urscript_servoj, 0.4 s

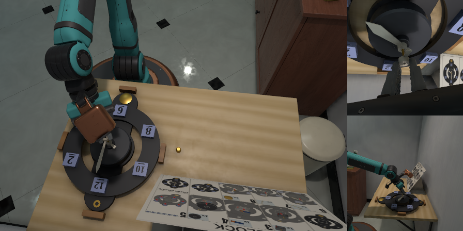R joints 117 -20 126 20 46 -36, -110 -461 102, -1 -54 -84, 100 -1 0, 16. Base. Camera -25 -801 741, 16 44 -88, 92 -40 -3
servoj([2.0348, -0.3514, 2.1956, 0.3404, 0.7985, -0.6278])
rq_move(217)
set_base([0.000, 0.000, 0.0000])

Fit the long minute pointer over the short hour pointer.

servoj([2.0353, -0.3459, 2.2141, 0.3489, 0.7758, -0.6400])
rq_move(255)
set_base([0.000, 0.000, -0.0001])
